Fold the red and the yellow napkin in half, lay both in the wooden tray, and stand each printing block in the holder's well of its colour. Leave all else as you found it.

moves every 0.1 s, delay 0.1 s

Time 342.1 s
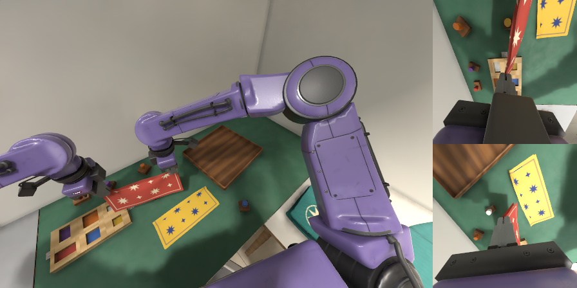C545 R463611332497599511539511409002e543529312 L414611310496599510539511409001e378540231

R533500571511493502500 L542500558512493502500
R533500571511493502500 L543500558512493502500
R533500571511493503500 L543500558512493502500
R532500570511492503500 L542500557512493502500e538491549
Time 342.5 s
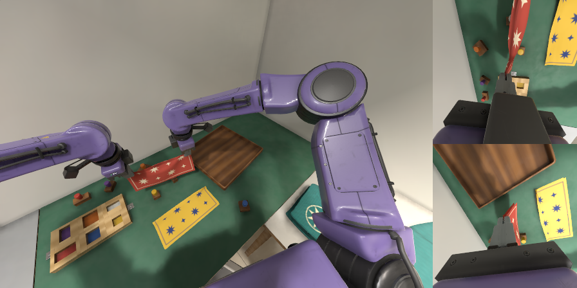C545 R473611353493597522545522414002e553533316 L426611327492597521546522414001e389534247

R532500570511492503500 L542500557512493502500e539495547
R533500571511493502500 L542499557512493502500e541499545
R533499571511493502500 L542499558512493502500
R533499570511493502500e522523511 L542499558511493502500
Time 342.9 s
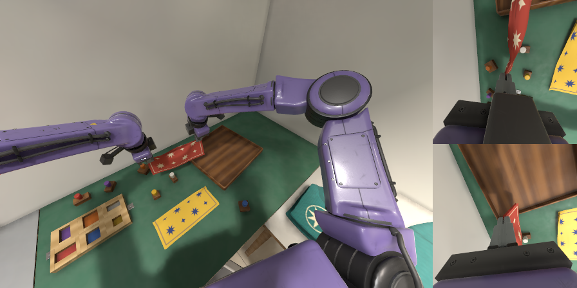C545 R483611375489594531551532420002e560538319 L438611344488594531551533420001e401533261

R532499570511493503500e520524511 L542499558511493502500
R532499570511493503500e518526511 L542499557512493502500
R532500571511493503500 L541499557512493502500
R532500570511493502500 L541499557512493502500
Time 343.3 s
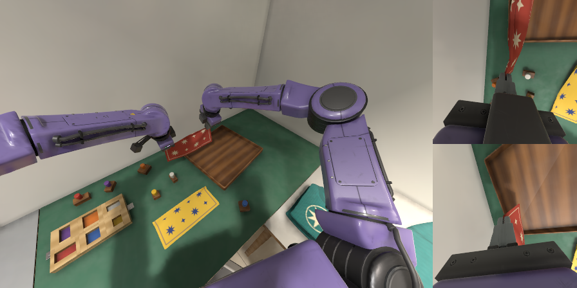C545 R492611396483590540556542428002e566546323 L451611362483590540556542428001e416535273

R532499570512493502500 L541498557512493502500
R531500569512492502500 L540499556512493502500
R528505562511493503500 L536505550511493502500e553534525
R524513553509494502500 L530512542509494502500e546538521
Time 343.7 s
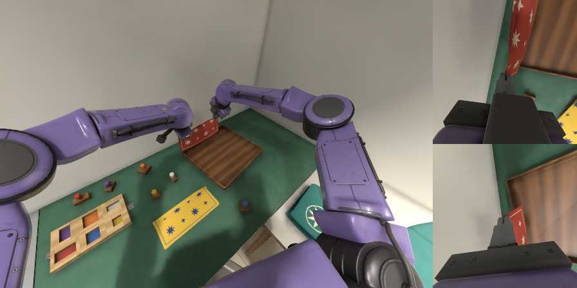C545 R503612419477584549560551439002e566554326 L464612380478585549560551439001e433543282

R515523537 L520523530
R507531522504498501500 L510531519504498501500
R501534510 L503534509
R499531504 L499531504
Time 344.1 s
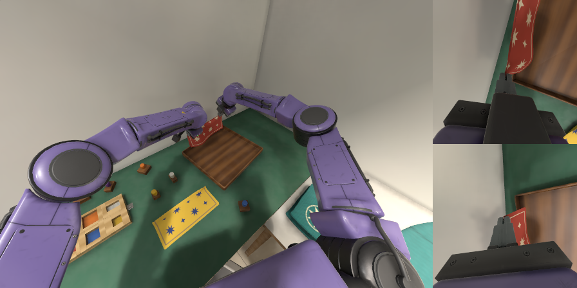C545 R506619426475582551561554443002e564561328 L468619386476582551561554442001e442553287

R499522501 L499522501
hold
hold
hold
